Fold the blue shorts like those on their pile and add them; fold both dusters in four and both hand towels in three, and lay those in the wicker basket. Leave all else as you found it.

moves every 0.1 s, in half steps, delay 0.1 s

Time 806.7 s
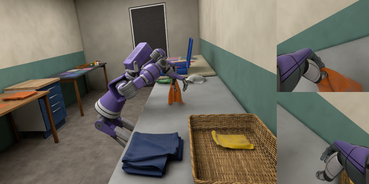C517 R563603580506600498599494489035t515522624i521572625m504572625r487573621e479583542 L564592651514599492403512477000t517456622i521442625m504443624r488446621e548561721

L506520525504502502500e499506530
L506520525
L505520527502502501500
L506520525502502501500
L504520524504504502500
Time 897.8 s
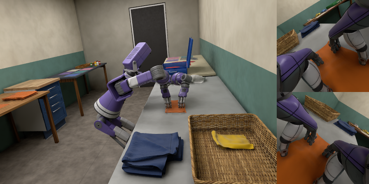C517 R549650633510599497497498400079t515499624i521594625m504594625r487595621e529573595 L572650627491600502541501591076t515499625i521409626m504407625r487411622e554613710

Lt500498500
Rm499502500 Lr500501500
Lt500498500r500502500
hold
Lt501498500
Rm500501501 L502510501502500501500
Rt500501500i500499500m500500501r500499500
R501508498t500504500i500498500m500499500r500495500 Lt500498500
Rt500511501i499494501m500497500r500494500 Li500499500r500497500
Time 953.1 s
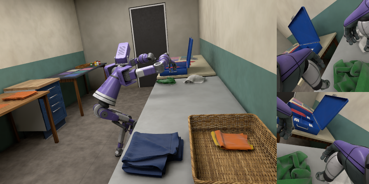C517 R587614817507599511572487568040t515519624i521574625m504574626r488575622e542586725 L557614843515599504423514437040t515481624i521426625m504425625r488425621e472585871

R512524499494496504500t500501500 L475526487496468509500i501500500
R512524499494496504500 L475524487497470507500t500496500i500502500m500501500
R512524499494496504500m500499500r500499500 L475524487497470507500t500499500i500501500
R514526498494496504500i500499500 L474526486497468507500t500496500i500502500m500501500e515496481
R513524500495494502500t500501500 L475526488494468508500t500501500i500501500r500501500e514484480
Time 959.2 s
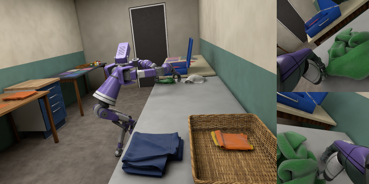C517 R597648817500600500588500548035t515522625i521572625m504572626r488572621e543598737 L542645829500600500476500403000t516459622i521444625m504445624r488447621e483585857

R500506500
R500506500 Lt501488496
R500506500 Li499510497m501504499
R500508500
R500508500 Lt501488495r500501500
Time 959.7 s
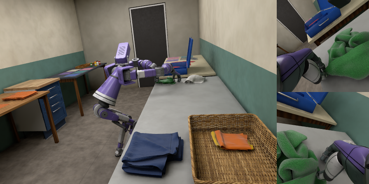C517 R597649817500600500588500548034t515522624i521572625m504572626r488572621e543599737 L542645829500600500476500403000t516459623i521444625m504445625r488448621e483585857

R500508500 Lt501487495i499511496m500505498r500502500
L500500500
hold
hold
R501508498
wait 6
R501508498497500501500
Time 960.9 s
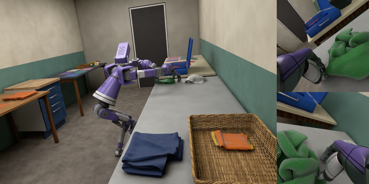C517 R597649817500600500588500548034t515522624i521572625m504572626r488572621e543599737 L542645829500600500476500403000t515459623i521444625m504445625r488450621e483585857

R501508498497500503500t501500500
hold
R500508500499500502500t500501500i500499500m500499500r500495500
R498508499t500507499i500496499m500497499r500494500
R496506498t499500500i500499500m500499500r500497500
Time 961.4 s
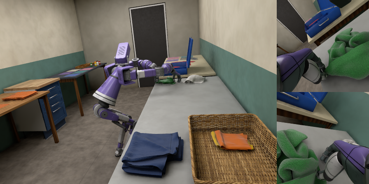C517 R597649817498600499588503548033t515523624i521571625m504571626r488570622e543599738 L542645829500600500476500403000t515459623i521444625m504445625r488450621e483585857

Rt500506499i500497499m500498499r500497500
R498506499t501510498i500495499m500497499
R496506498t500500501i500499500m500498500r500499500
R497506497t500501501i500498501m500496501r500499500
R497504497i500499501
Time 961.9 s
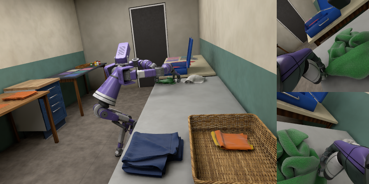C517 R596650817498600499588503548022t515530623i521567624m504568625r488566622e543599737 L542645829500600500476500403000t515459623i521444625m504445625r488450621e483585857

R497506497t500500501i500497500m500496500r500497500
R497506497t500498501i500499500m500499500r500496500
R495506496t500504499i500497499m500498499r500495500
Rt499500501i500496500m500497500r500498500
R496506498t499501501m500495500r500498500
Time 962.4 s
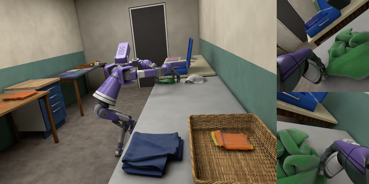C517 R595650816498600499588503548014t516534623i521564625m504564625r488561622e543598736 L542645829500600500476500403000t515459623i521444625m504445625r488450621e483585857

R496506498
R497506497t500501501i500496500m500496500r500497500
R497506497t500502499i500498499m500499499r500495500
R497508497t501509497i500494498m500497499r500495500
Rt501516494i499491497m500495498r500496500
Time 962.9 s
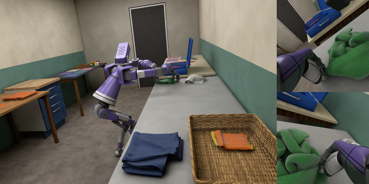C517 R595650816498600499588502548005t516538623i521559624m504558625r488557622e543598735 L542645829500600500476500403000t515459623i521444625m504445625r488450621e483585857

Rt501516494i499491497
Rt501510496
R500506500m500498499r500499500
Rt501508497i500493498
hold
R501508498m500498500r500499500
Rt501509496
Ri500492497
Rm500498499r500499500
R500508500
hold
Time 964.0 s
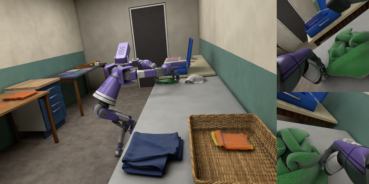C517 R594650816498600499588502548000t516547621i521555624m504552623r488552622e543599735 L542645829500600500476500403000t515459623i521444625m504445625r488450621e483585857

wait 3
R501504498 L500498500
R501498498 L500494500
R500488496501498498500 L502488501503502499500
R500476496503496499500e501496489 L502480501503504499500e496482498
R501464494503494497500e500486485 L500472500503506499500e496476500
R500458491503494497500t502509497 L499468502503506499500
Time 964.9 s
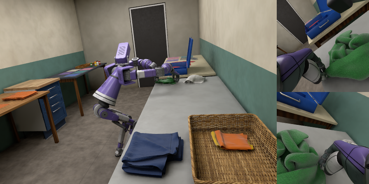C517 R594646815499600500586501550000t515547620i521555624m504552623r488552622e543597733 L542641829501600501474502403000t515459623i521444625m504445625r488450621e482582857

R501452489503494497500 L501466503504508500500t501486495
R500462491503496497500t500494504i500499501m500499502r500495500 L501470503
R500478496t500495503r500499500 L502482501
Rt500497503i499497501m500498502
Ri499495500
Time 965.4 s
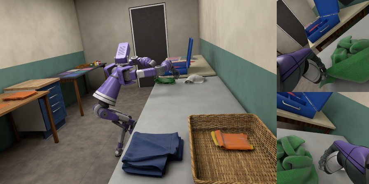C517 R594638813501600503585498553000t515543624i522555625m504552625r488550622e543594729 L542635830501600503471504404000t516458623i521444626m504445625r488450621e482579857

Rt500505498i499496498m500498499 Li499512496
R500502500t501512496i499492497m500496498
R500504500t500504499i500497499m500499499 Lm500505498
R500506500t501504499 Lt502485494r500501500
R500508500t501503499 Lm500505498
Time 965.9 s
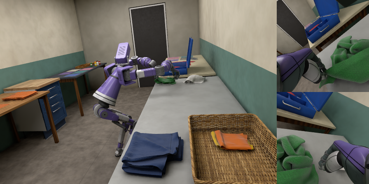C517 R595639813501600503585498553000t515544624i521554626m504550625r488551622e543594729 L542635830501600503471504404000t515459623i520444626m504446625r488450621e482579857

R500508500
R500506500
R500506500 Li500512495m501505498
R500506500
R500506500
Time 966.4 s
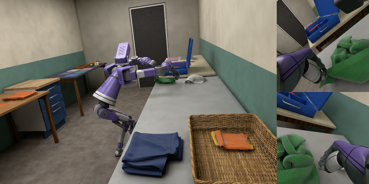C517 R595640813501600503585498553000t515544624i521554626m504551625r488551622e543595729 L542635830501600503471504404000t515459623i521444626m504446625r488451621e482579857

R500506500
R500506500
R500506500
R500508500
R500508500
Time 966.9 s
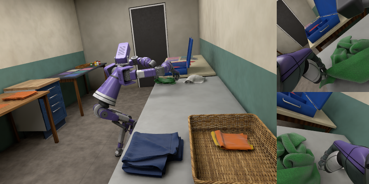C517 R595642813501600503585498553000t515544624i521554626m504551625r488551622e543596729 L542635830501600503471504404000t516459623i521444626m504446625r488451621e482579857

R500506500
R500506500
hold
Ri500497499
Rt500503499
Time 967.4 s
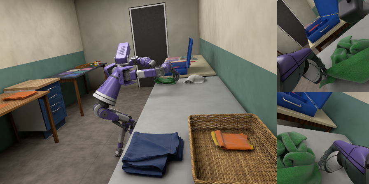C517 R595643813501600503585498553000t515544624i522554626m504551625r488551622e543597729 L542635830501600503471504404000t516459623i521444626m504446625r488451621e482579857

hold
hold
hold
hold
hold
hold
hold
hold
hold
R500502500
hold
Rt501504499
hold
hold
hold
hold
Rt500503499
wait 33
R501494503499504502500 L502500501500502500500
R500488504496506505500t500501499i499498499m500500499r500501500 L504500500497504501500
R499484506496508505500t500494500i500504500m500506500r500506500 L504500500
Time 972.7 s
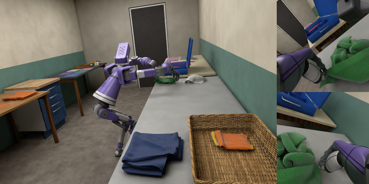C517 R595643813500600502586499551000t515544624i522554626m504551625r488551622e543596730 L543635830501600503470503405000t516459623i521444626m504446625r488451621e482579857

R500486504496508505500t500496500i500500499m500503500r500503500 L504500500497504501500
R502486505496510505500t500492501i500506500m500508501r500508500 L506500501497504501500
R502486505496508505500t500497500i500501500m500502500r500502500 L506500501497504501500
R500492504497504503500t500493500i500507500m500507500r500507500 L504500500497502501500
Rt500498500i500501500m500501500r500501500 L504500500
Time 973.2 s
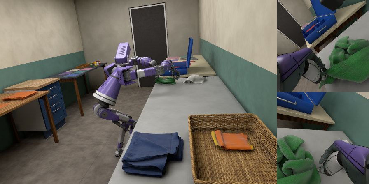C517 R595639815496600498589505545006t515537625i521558626m504557625r488558622e543594735 L544635829500600501466501406000t516459623i521444626m504446625r488451621e481579857

Rt500493500i500506500m500507500r500506500 L504500500
R499500502t500498500i500502500m500502500r500502500 L504500500
Rt500493500i500507500m500507500r500507500 L504500500
Rt500498500i500502500m500501500r500502500 L504500500
R497500501t500493500i500506500m500506500r500506500 L504500500
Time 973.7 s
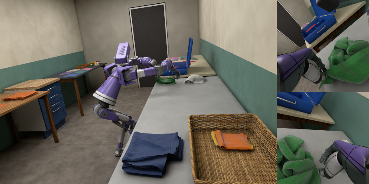C517 R595639815496600498589505545020t515529625i521564625m504565625r488565622e543593736 L545635829500600500467500406000t516459623i521444626m504446625r488451621e482579857

Rt500498500i500501500m500501500r500501500 L504500500
R499498502t500493500i500507500m500507500r500506500 L504500500
Rt501490500i500511500m500510500r500510500 L506500501
R499504502t501488500i500513500m500513500r500511500 L504500500
R500510500r500509500 L504500500
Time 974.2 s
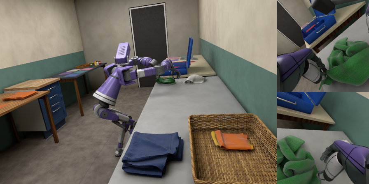C517 R594639815496600498589505545039t515520625i521574626m504574625r488574622e543593736 L547635830500600500467500406000t516459623i521444626m504446625r488451621e482580856

R498518499 L505500498
R500524500 L507500499
R500528500 L509500500
R500526500 L508500502
R500518500 L506500501
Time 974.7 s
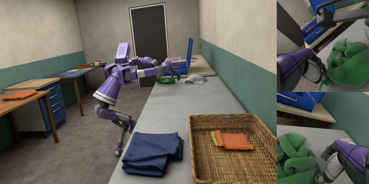C517 R594644815496600498589505545052t515514625i521581626m504581625r488581622e543595736 L548635829500600500467500406000t516459623i521444626m504446625r488451621e483580855

R500512500 L504500500
hold
R500502500
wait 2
R500502500
R500504500
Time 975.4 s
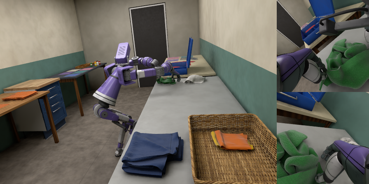C517 R594647815496600498589505545052t515514625i521581626m504581625r488581622e543597736 L549635829500600500467500406000t516459623i521444626m504446625r488451621e483580854

R500506500
R500506500
R500506500
R500506500
R500506500
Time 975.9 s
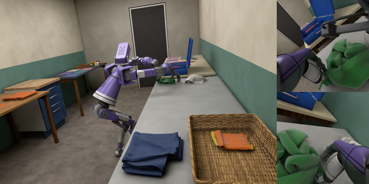C517 R594648815496600498589505545052t515514625i521581626m504581625r488581622e543597736 L549635829500600500467500406000t516459623i521444626m504446625r488451621e483580854

R500506500
R500506500
R498508499
R498508499
R500508500
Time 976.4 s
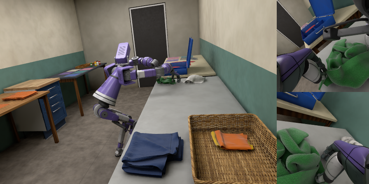C517 R594649815496600498589504545052t515514625i521581625m504581625r488581622e543598736 L549635829500600500467500406000t516459623i521444626m504446625r488451621e483580854

R500508500t499499500i500499500
hold
Rm501500500
R499510497
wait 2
Ri499500500
hold
R498510499500502500500m499500501
R499510497501502498500t500501500
Rt501502500i500499500m499500500r500496500
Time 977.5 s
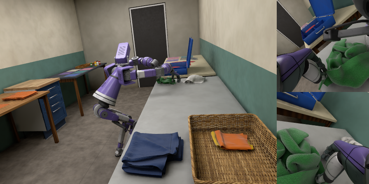C517 R594650816497600499590503544052t514513624i521580625m504580625r488581622e543599735 L549635829500600500467500406000t516459623i521444626m504446625r488451621e483580854

Rt501508500i500496500m500498500r500494500
Rt501515498i500492499m500496499
Rt501518497i500490499m500495499r500497500
Rt501516497i500491499m500494499r500496500
Rt500503500i500497500m500496500r500495500
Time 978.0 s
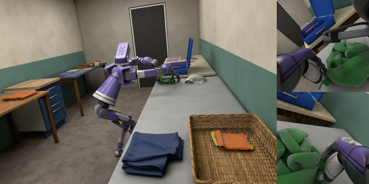C517 R594650815497600499590503544032t515527623i520572624m504576624r488575622e543599735 L549635829500600500467500406000t516459623i521444626m504446625r488451621e483580854

Rt500500501i500498500m500496500r500494500
R498508499t500497501
R498510499t500500501i500497500m500497500r500497500
Rr500497500
Rt500504500i500495500m500497500
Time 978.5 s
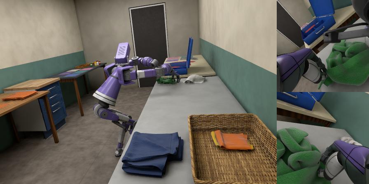C517 R594650815498600499590502544024t515530623i520569624m504571624r488568622e543599735 L549635829500600500467500406000t516459623i521444626m504446625r488451621e483580854

Rt501507499i500494500m500496500r500497500
Rt501512496i500492498m500495499
Rt501511497i500493498m500495499r500497500
Rt501510497i500493498m500495499r500497500
Rt500505499i500496499m500497500
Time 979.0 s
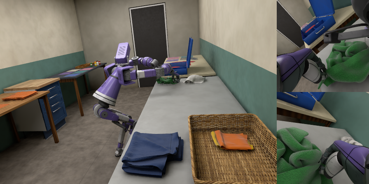C517 R594650815497600499590503544008t516540620i520561623m504565623r488564622e543599735 L549635829500600500467500406000t516459623i521444626m504446625r488451621e483580854

Rt501508498i500494499m500496500r500498500
R501510498i500493499r500498500
Rm500497500r500497500
Rt500505499i500494499r500497500
Rt500507498i500493498m500498500r500497500
Rt500506498m500498500
R498510499t501511496i500491497m500496499r500498500
Rt501512495i499490497
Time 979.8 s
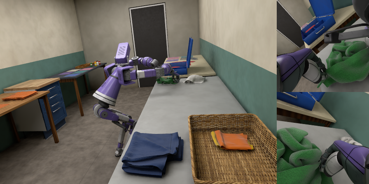C517 R594650815498600499590502544002t517542621i521559624m504559624r488558622e543599735 L549635829500600500467500406000t516459623i521444626m504446625r488451621e483580854

hold
Rt501512495i499489496m500497499r500499500
Rt501512495r500498500
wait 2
Ri500489496
Rt501512495
Rm501497499
hold
Rr500499500
Rt501513495
hold
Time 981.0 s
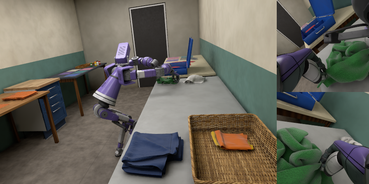C517 R594650815498600499590502544000t517544621i521558624m505555623r488554622e543599735 L549635829500600500467500406000t516459623i521444626m504446625r488451621e483580854

hold
R501506498
R499502497500498500500i499488496 L500500500
R499494497501496498500 L499496502
R500484496501496498500r500499500 L497492501503500499500
R500472496503496499500t501512495i500487496m500497500 L496490500
R500464496503494497500 L496490500503500499500
